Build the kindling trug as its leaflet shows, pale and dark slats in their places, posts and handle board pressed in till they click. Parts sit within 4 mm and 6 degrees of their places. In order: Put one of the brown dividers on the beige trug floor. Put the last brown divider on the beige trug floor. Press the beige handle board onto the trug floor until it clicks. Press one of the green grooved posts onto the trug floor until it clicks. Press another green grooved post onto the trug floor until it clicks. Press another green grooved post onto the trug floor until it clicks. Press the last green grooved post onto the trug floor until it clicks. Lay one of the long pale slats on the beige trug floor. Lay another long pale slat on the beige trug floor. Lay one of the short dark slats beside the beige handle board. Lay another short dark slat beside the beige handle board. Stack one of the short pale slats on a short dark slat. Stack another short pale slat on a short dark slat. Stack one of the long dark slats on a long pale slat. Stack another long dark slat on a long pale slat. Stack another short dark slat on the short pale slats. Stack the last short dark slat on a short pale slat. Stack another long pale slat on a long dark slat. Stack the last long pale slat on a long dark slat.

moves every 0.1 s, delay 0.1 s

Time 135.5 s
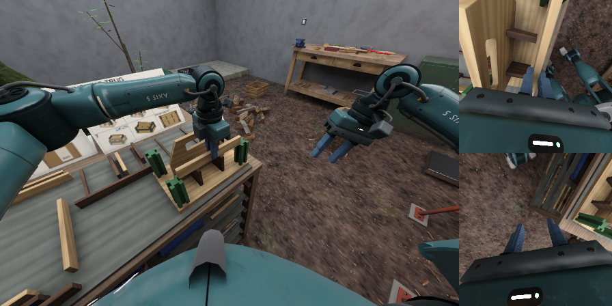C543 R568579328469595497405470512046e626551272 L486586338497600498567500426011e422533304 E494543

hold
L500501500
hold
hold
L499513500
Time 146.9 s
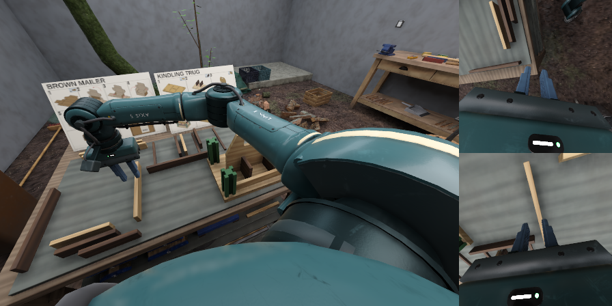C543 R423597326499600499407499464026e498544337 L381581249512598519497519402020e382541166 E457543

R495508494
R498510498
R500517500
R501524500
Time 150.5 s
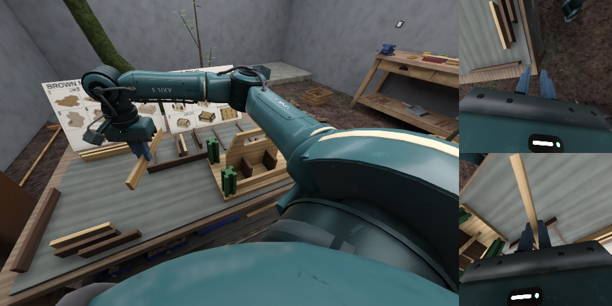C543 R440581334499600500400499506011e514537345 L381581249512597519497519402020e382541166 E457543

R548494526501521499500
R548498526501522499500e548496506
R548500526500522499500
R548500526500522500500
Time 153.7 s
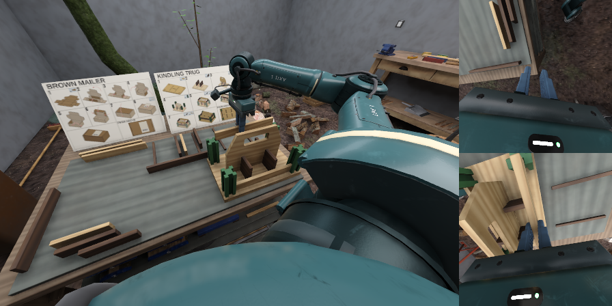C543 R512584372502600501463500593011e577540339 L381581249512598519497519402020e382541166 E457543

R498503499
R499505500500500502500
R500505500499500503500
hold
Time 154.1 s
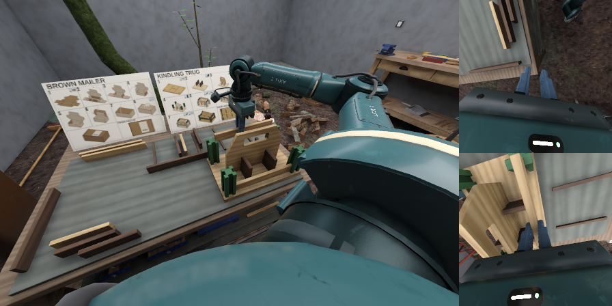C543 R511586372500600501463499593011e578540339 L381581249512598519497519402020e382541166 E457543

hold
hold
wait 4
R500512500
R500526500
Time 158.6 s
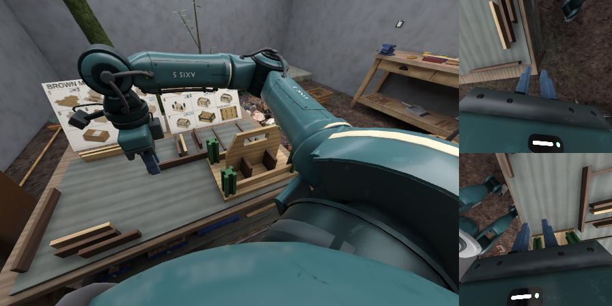C543 R453572312499600500463500593026e519529346 L381581249512598519497519402020e382541166 E457543

R467524465
R470531468
R474538473
R479542478
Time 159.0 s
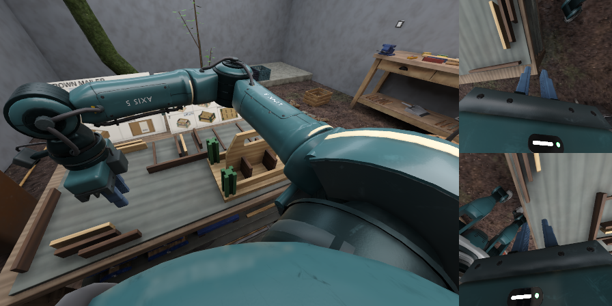C543 R438582296500600499463500593026e500532338 L381581249512598519497519402020e382541166 E457543

R485541484
R490535490500499501500
R495520495
R499506498
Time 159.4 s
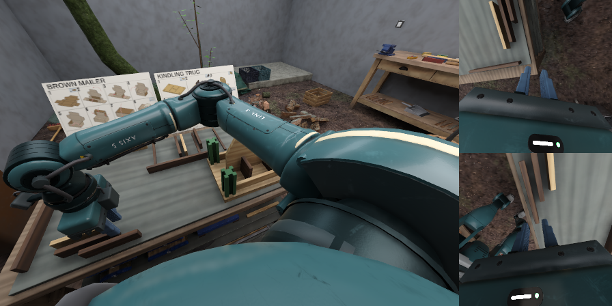C543 R430599289499600499462500593026e491541333 L381581249512598519497519402020e382541166 E457543

hold
hold
R500510501
R500519501
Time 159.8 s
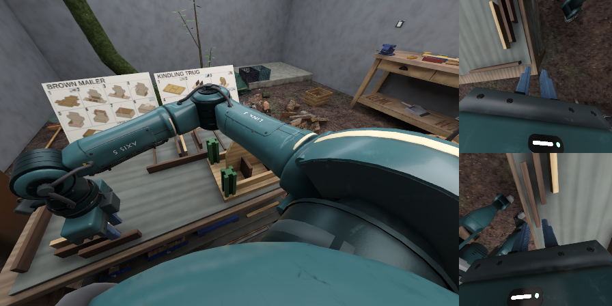C543 R430600288499600499462500593026e491542333 L381581249512598519497519402020e382541166 E457543

R501522500
R500520500
R500518500
R500515500
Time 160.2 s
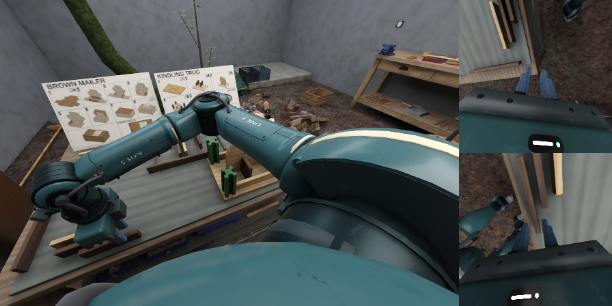C543 R430609289499600499462500593026e491547332 L381581249512598519497519402020e382541166 E457543

R500508500
hold
hold
R500500500500500500474
hold
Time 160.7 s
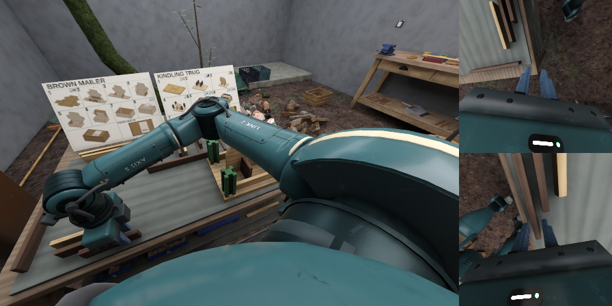C543 R430613289499600499462500593026e491549332 L381581249512598519497519402020e382541166 E457543

hold
hold
hold
hold
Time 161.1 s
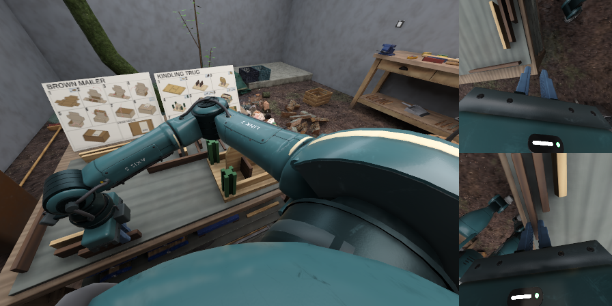C543 R430613289499600499462500593011e491549332 L381581249512598519497519402020e382541166 E457543

R500498500
R500490500
R500481500
R500475500
R500474500
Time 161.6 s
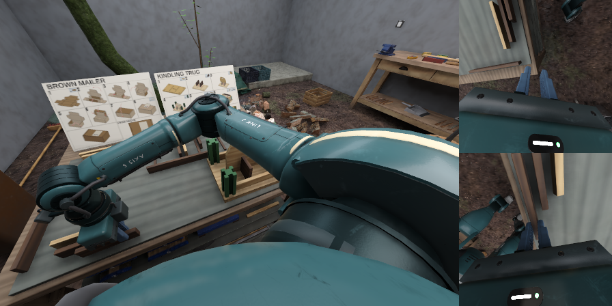C543 R430609289499600499462500593011e491547332 L381581249512598519497519402020e382541166 E457543

R500484500
R500494500
hold
hold
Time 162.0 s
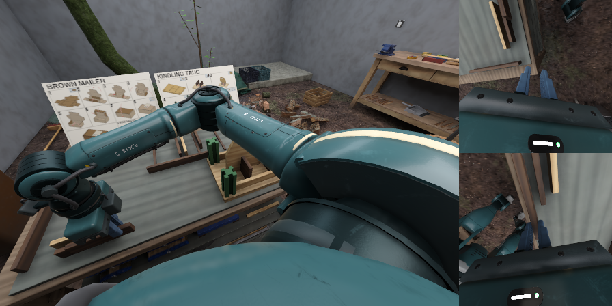C543 R430602289499600499462500593011e491543333 L381581249512598519497519402020e382541166 E457543

R507488507500496500500
R515476514500492500500
R521468518500489500500
R523465519499487500500
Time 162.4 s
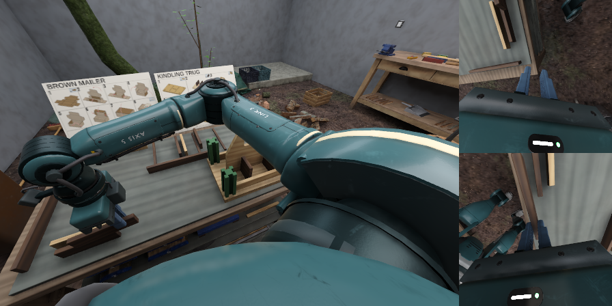C543 R436593293499600499452500588011e498538337 L381581249512598519497519402020e382541166 E457543

R522464519499487500500
R522465519500487500500
R522466519500488500500
R521467518499488499500
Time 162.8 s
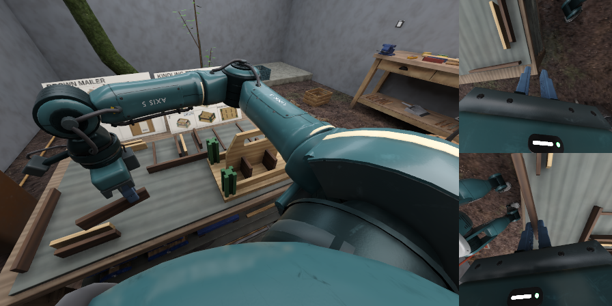C543 R444579301498600499438500578011e507533342 L381581249512598519497519402020e382541166 E457543

R518471516499490499500
R514477513500492500500
R508486507500495500500
R503496502
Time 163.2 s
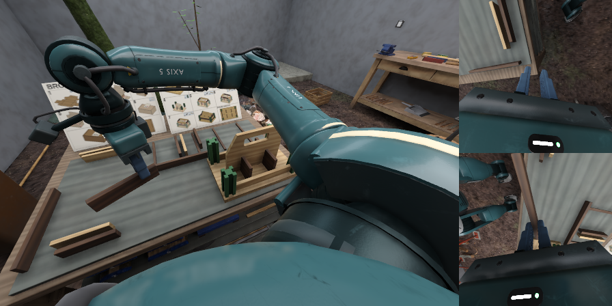C543 R452568307498600498427500569011e516528345 L381581249512598519497519402020e382541166 E457543

hold
hold
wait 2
B499498500
B498494500
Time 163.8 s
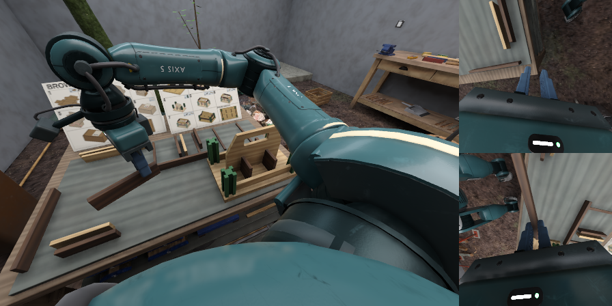C543 R452567307499600498427501568011e517528345 L381581249512598519497519402020e382541166 E457543

B495487500
B493480500
B491474500
B489470500
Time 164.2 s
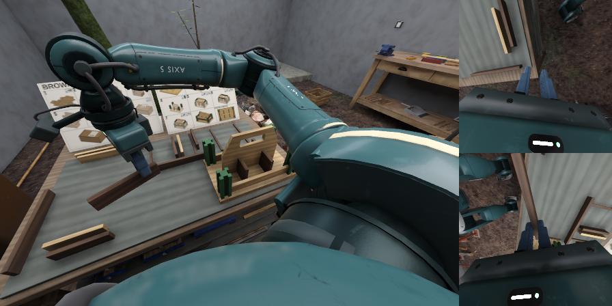C543 R452567307499600498427501568011e517528345 L381581249512597519497519402020e382541166 E457543

B488467499
B488466499
B489467500
B489470500
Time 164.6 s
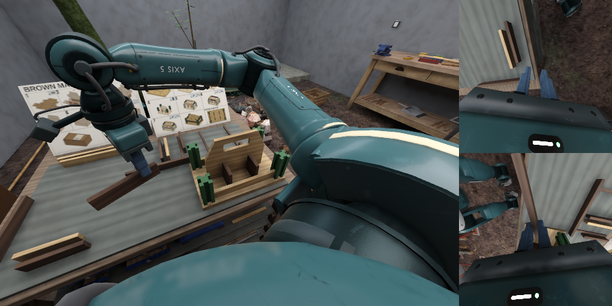C543 R452567307499600498427501568011e517528345 L381581249512598519497519402020e382541166 E457543

B490474500
B492479500
B495485500
B497492500
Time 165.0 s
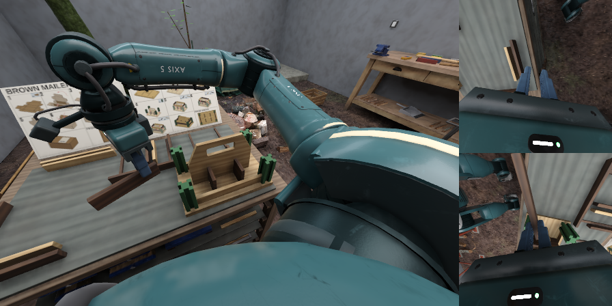C543 R452567307499600498427501568011e516528345 L381581249511598519497519402020e381541166 E457543

hold
hold
hold
hold
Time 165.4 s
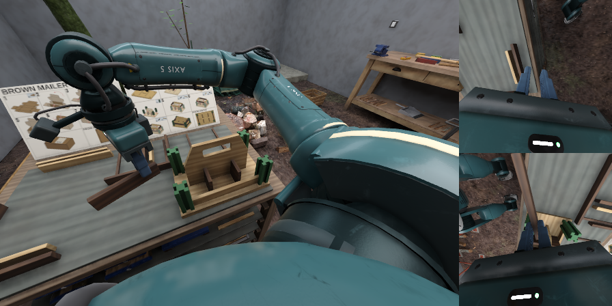C543 R452567307499600498427501568011e517528345 L381581249512598519497519402020e382541166 E457543

hold
hold
hold
R506482506500495500500 L492510509497494501500
